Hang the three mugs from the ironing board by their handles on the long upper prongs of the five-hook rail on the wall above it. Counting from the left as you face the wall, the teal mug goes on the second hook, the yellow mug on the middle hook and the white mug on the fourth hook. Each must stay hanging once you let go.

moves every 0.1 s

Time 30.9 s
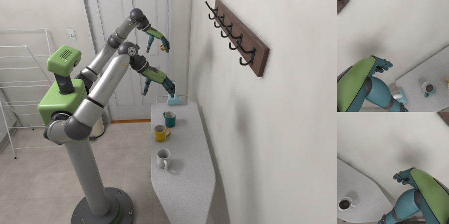C538 R489634456501600500600499505096t515488623i521606624m504606625r487607622l472604602e420636401 L484635567500600500400500496096t515512623i521394624m504394625r487393622l472396602e412638616

hold
hold
L502501499
L504502498499501499500
L507504497498502498500
L509505496497502497500
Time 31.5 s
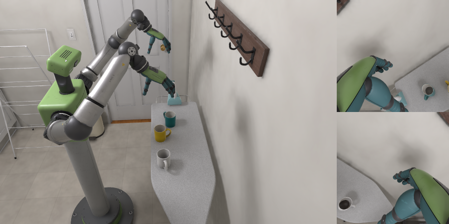C538 R489634456501600500600499505096t515488623i521606624m504606625r487607622l472604602e420636401 L486635566502600499400502497096t515512623i521394624m504394625r487393622l472396602e413639616

L512506494497502497500
L514507493497503496500
L517508491496503495500
L518509491494504494500
L520510489494505493500
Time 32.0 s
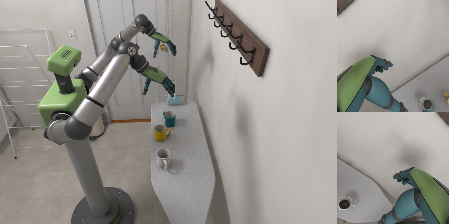C538 R489634456501600500600499505096t515488623i521606624m504606625r487607622l472604602e420636401 L495640561511599489401511504096t515512623i521394624m504394625r487393622l472396602e416644617

L521511488493505493500
L522512486492505493500e505512504
L522512486492505492500
L522512485491505491500
L523512484490506490500
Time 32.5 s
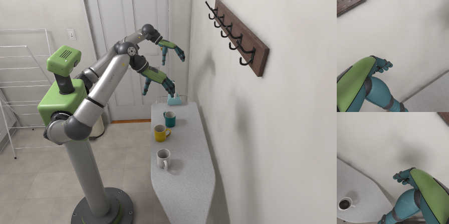C538 R489634456501600500600499505096t515488623i521606624m504606625r487607622l472604602e420636401 L508646552523593473404527510096t515512623i521394624m504394625r487393622l472396602e420651619

L521512484489507489500
L520512483488507489500e504520506
L519512484488506489500
L517512484487506488500
L515511485486507488500
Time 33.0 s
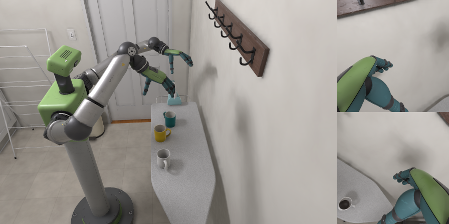C538 R489634456501600500600499505096t515488623i521606624m504606625r487607622l472604602e420636401 L519652542536578449414549513096t515512623i521394624m504394625r487393622l472396602e422663622

L512510486485507487500
L509509487485506487500e501524506
L505508489484506487500e499524506
L502507491483507486500e499526506
L499507494483507486500e498528506
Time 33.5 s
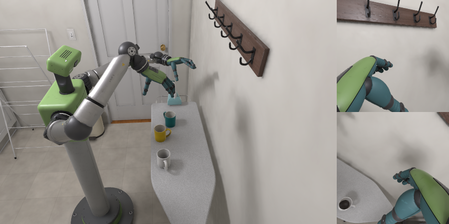C538 R489634456501600500600499505096t515488623i521606624m504606625r487607622l472604602e420636401 L522655536544552427428570507096t515512623i521394624m504394625r487393622l472396602e423677625

L494506497482506486500e497528505
L490503498479506487500e496527505
L485495496473509490500
L482480494464513497500e503516497
L481462492453521507500e510507490
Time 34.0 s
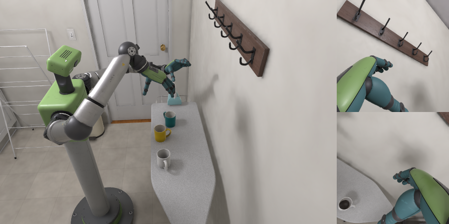C538 R489634456501600500600499505096t515488623i521606624m504606625r487607622l472604602e420636401 L514648533533496406439575475096t515512623i521394624m504394625r487393622l472396602e422690626

L486448495446528515500e517496483
L493445499444531519500e520488479
L499450504445532520500e520484477
L504458508447533519500e519483477
L509467511448532518500e517482476
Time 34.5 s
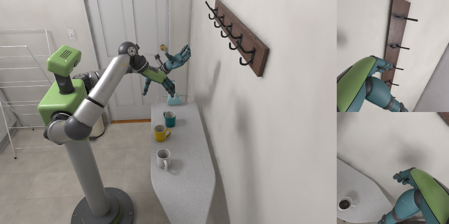C538 R489634456501600500600499505096t515488623i521606624m504606625r487607622l472604602e420636401 L512619536501416446404514477096t515512623i521394624m504394625r487393622l472396602e432684615

L513477511448530517500e516481475
L515488510449528516500e514480475
L517497509450526514500e513479475
L516505506450524513500e511479474
L514513502452520511500e509479474
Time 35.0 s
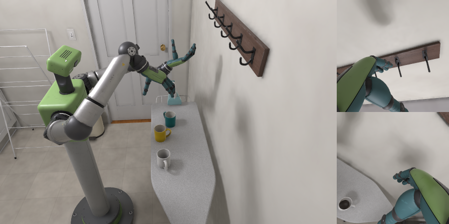C538 R489634456501600500600499505096t515488623i521606624m504606625r487607622l472604602e420636401 L521616544521408533405489529096t515512623i521394624m504394625r487393622l472396602e439673602

L511519498452516510500e508479474
L508524494454513509500e506479474
L504529491456510508500e505480475
L502535489459506508500e504482476
L501543488462502509500e503485476
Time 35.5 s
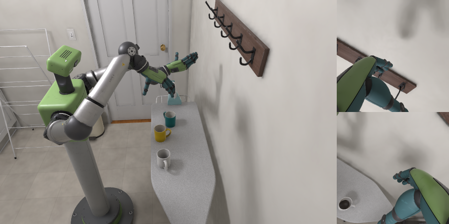C538 R489634456501600500600499505096t515488623i521606624m504606625r487607622l472604602e420636401 L525632542542457580413506549096t515512623i521394624m504394625r487393622l472396602e443662588

L502552489465499509500e503489478
L504563492469496510500e503495480
L506573496472494511500e504501482
L506580500475491512500e505506485
L503581505479489512500e505509487
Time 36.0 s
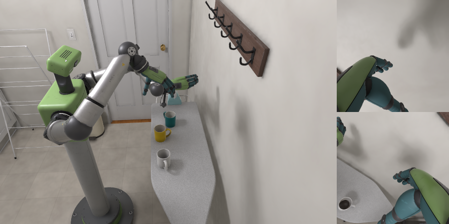C538 R489634456501600500600499505096t515488623i521606624m504606625r487607622l472604602e420636401 L527675540534519592406512532096t515512623i521394624m504394625r487393622l472396602e445661577

L499578507481488510500e505510488
L495573509482486508500e504510490
L491567510484485507500e504510490
L489559511486484506500e503509491
L487553511488484504500e503509491
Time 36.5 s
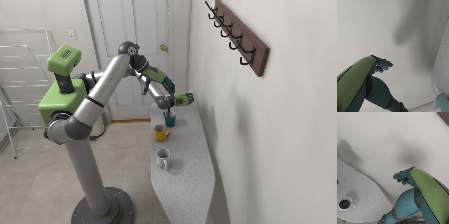C538 R489634456501600500600499505096t515488623i521606624m504606625r487607622l472604602e420636401 L521713545504548587400504502096t515512623i521394624m504394625r487393622l472396602e447666571

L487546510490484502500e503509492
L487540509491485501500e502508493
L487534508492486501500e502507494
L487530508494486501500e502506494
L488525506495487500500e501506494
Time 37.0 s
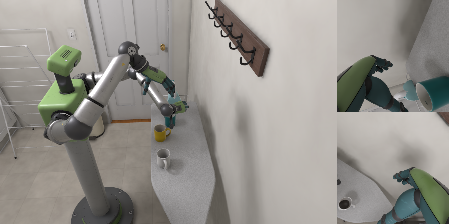C538 R489634456501600500600499505096t515488623i521606624m504606625r487607622l472604602e420636401 L514732549481560578403500477096t515512623i521394624m504394625r487393622l472396602e448670567

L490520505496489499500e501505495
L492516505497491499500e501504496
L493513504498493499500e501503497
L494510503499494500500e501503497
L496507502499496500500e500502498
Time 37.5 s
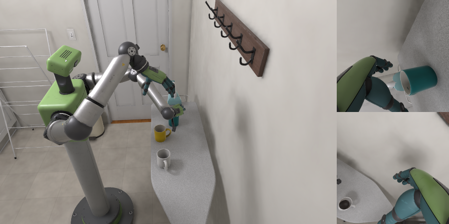C538 R489634456501600500600499505096t515488623i521606624m504606625r487607622l472604602e420636401 L509741551469564570408500460096t515512623i521394624m504394625r487393622l472396602e449672565

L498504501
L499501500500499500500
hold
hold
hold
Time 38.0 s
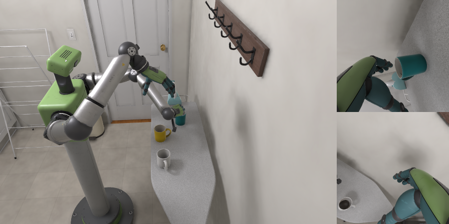C538 R489634456501600500600499505096t515488623i521606624m504606625r487607622l472604602e420636401 L508742552468564570409500459096t515512623i521394624m504394625r487393622l472396602e449673565

L509503504500501500500e501508502
L519508509500502500500e502517503
L525514516500502500500e502523502
L527519520500503500500e502528503
L522526522500503500500e501529506
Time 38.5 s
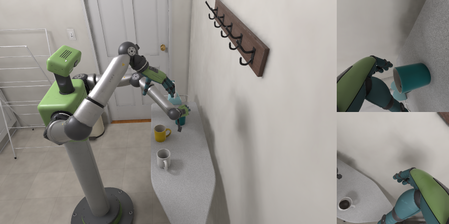C538 R489634456501600500600499505096t515488623i521606624m504606625r487607622l472604602e420636401 L520748559470564571408499462096t515512623i521394624m504394625r487393622l472396602e450682566

L515530522500503499500t500498501i500502501m500502500r500503500l500502501e500529510
L506529520500502499500t500495502i500503501
L500525517t500499501i500502501m500502500r500502500l500501500
L498519511t500496501i500503501r500504500l500502501
L497514508t500487503i500506502m500503501
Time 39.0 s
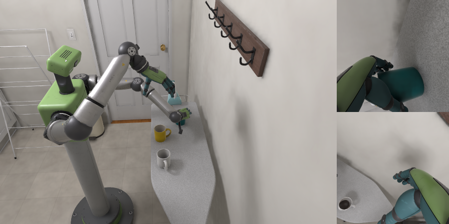C538 R489634456501600500600499505096t515488623i521606624m504606625r487607622l472604602e420636401 L522761567472564571407500464096t515508624i521397625m504396625r488397622l472398603e449693570

L498508504t500498500i500501500m500502500r500502500l500499500
Lt500497501m500501500l500501501
Lt500490501i500503501m500503500r500502500l500503502
L500500500t500477501i500510502m500506500r500503500
Lt501465499i499517503m500510501r500503500
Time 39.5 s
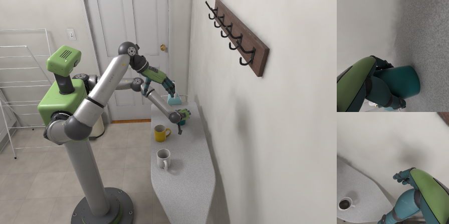C538 R489634456501600500600499505096t515488623i521606624m504606625r487607622l472604602e420636401 L521763568472564571407500464075t515493627i521404627m504402626r488401622l472401605e449694571

Lt502463496i499518502m500510500
Lt502465494i499521502m500509500r500501500l500501501
L500499500t502466493i499524501r500503500l500503501
L500494500t502466493i499525501m500509500
L500488500m500509499l501503501
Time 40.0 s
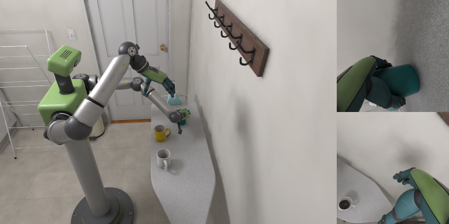C538 R489634456501600500600499505096t515488623i521606624m504606625r487607622l472604602e420636401 L521762568472564571407500464070t517491626i521405627m504406626r488404622l471404607e449694571

L500481500t500465493i499522500r500501500l501499500
L500476499
L500476500
L500480500t498465494l501500500
L500488500t497466494i499523501l502502501
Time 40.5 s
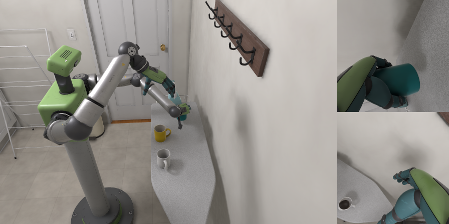C538 R489634456501600500600499505096t515488623i521606624m504606625r487607622l472604602e420636401 L521752568472564571407500464070t518490626i521405626m504405625r488405621l472404607e449687575

hold
Lm501509500l502501500
hold
L500497499l501500500
L500487499501501501500l501498499e500490500
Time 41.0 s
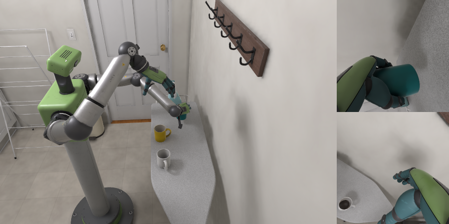C538 R489634456500600500600499505096t515488623i521606624m504606625r487607622l472604602e420636401 L521750568472564571407500464070t515490626i521405626m505405626r488405621l472402606e449687575

L500476499503503501500e499482501
L499465498507506503500l501501501e499477501
L498459496511509505500e498474501
L497454494512511506500e497472500
L497451493513512506500l500499499e495469500
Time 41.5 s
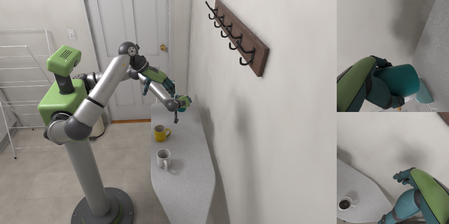C538 R489634456500600500600500505096t515488623i521606624m504606625r487607622l472604602e420636401 L521728567480549585402497479070t515490626i522405626m505405626r488405621l473402606e448674575

L496448493514512506500e494467499
L496449491513511506500l500497498e493467498
L496447491513511506500t501466494l500503502e491467498
L495447491513511506500e489467499
L495447491513511506500e488467499
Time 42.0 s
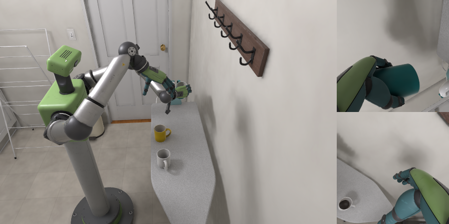C538 R489634456500600500600500505096t515488623i521606624m504606625r487607622l472604602e420636401 L519699562496525597401489499070t515490626i522405626m505405626r488405621l472402606e444656575

L495448490513511506500i499524501l500501500e487469499
L496448490513511505500l501501501e486470500
L496448490512511505500e487476504
L496448490512511506500e487480508
L496448490513511506500i498524501m499509500l501499500
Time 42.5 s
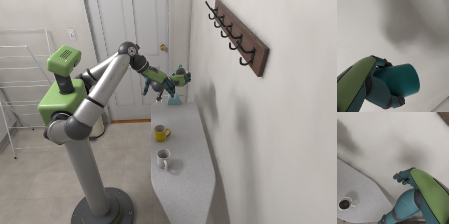C538 R489634456500600500600500505096t515488623i521606624m504606625r487607622l472604602e420636401 L517670557516501599404477516070t516490626i522405626m505405626r488405621l472403606e436642577

L496447490513511505500l501498499
L496447490512511505500t501463491i498528499m500513499r500504500l501499500
L496448491512511506500l501502501
L497448491513511506500r500506500l501501501e485484507
L498448491514511505500e486486508
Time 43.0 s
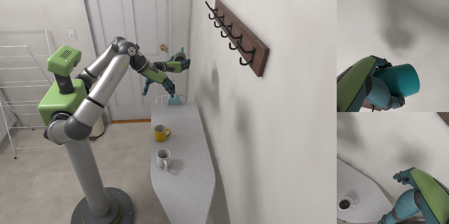C538 R489634456500600500600500505096t515488623i521606624m504606625r487607622l472604602e420636401 L516640551538481591412462529069t516490625i521406626m504406625r488407621l473403606e427630579

L499448492513512505500e484485506
L499447492513512506500i499526499r500505500l501501501e483484505
L499446492514512506500e483485504
L501449494514512506500e484487503
L503451495514512506500t499462491r501505500l501498499e486489503
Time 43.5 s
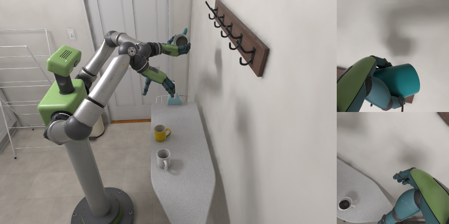C538 R489634456500600500600500505096t515488623i521606624m504606625r487607622l472604602e420636401 L517611546559465573424445535069t516490625i521406626m504407625r487408621l473403606e419622582

L503451495514512506500e489491502
L504452496514512506500l500497499e491493500
L506455498513512506500e493494499
L507458499513512505500t500462492m500511499l499501501
L507465499512510505500
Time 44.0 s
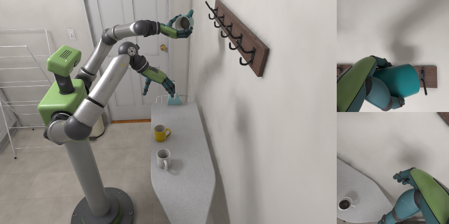C538 R489634456501600500600499505096t515488623i521606624m504606625r487607622l472604602e420636401 L521587544577458548439429535069t515490625i521406626m504407625r488408621l472401605e414619582

L507471500511509504500l500502501
L506478501509507503500
L505484502506505502500
L502491500503503501500
hold
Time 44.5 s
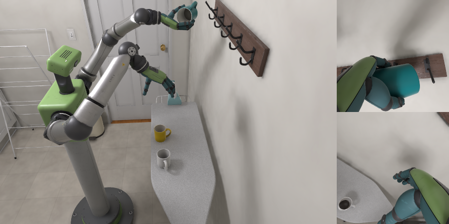C538 R489634456501600500600499505096t515488623i521606624m504606625r487607622l472604602e420636401 L523578544583457535446422532069t515491625i521406626m504407625r488408621l472402606e416619579

L500499500
hold
L501498500
L508494499
L517490498
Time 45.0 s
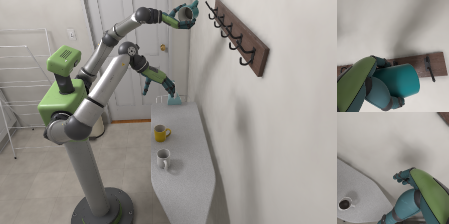C538 R489634456501600500600499505096t515488623i521606624m504606625r487607622l472604602e420636401 L526576544583457535446422532069t515491625i521406626m504407625r488408621l472402606e417619577

L525490497
L528491496
L527499497501501500500
L526510498
L524516501
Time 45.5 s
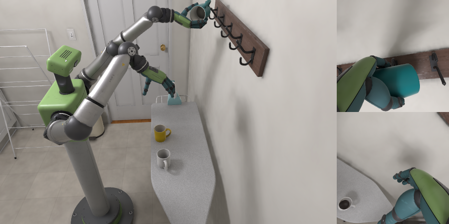C538 R489634456501600500600499505096t515488623i521606624m504606625r487607622l472604602e420636401 L540577542584457534447422532069t515491625i521406626m504407625r488408621l472402606e426626556

L520519501
L514518501
L509516502t502461492
L506512501
L503509501
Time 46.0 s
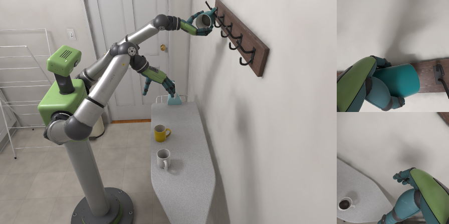C538 R489634456501600500600499505096t515488623i521606624m504606625r487607622l472604602e420636401 L547585542583457535446422532069t516490625i521406626m504407625r488408621l472402606e430630558

L501506501
hold
L500500500
hold
Lt500463493i499525500
L500500500t500482499i499512501m500505500r500502500
Lt500501500i500499500m500500501r500499500
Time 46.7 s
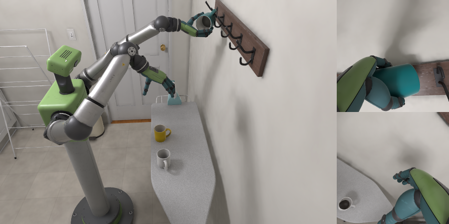C538 R489634456501600500600499505096t515488623i521606624m504606625r487607622l472604602e420636401 L547587543583457534446422532070t516491625i521406626m504407625r488408621l472402606e430631560

Lm500499500l500499500
Lt500501500i500499500m500498500r500498500l500498499
Lt500502500i500499501m500498500r500498500l500497499
Lt500503500i500498501m500497500r500497500l500497498
Lt500511499i500493499m500492500r500492500l500494497
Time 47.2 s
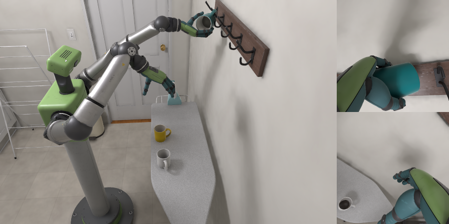C538 R489634456501600500600499505096t515488623i521606624m504606625r487607622l472604602e420636401 L547587542583457534446422532076t516493625i522401626m504403626r488406621l472401605e430631560

Lt499517499i499493498m500491500r500491500
Lt499515498i499494498
Li499496498r500494500
Lr500497500
Li499500500
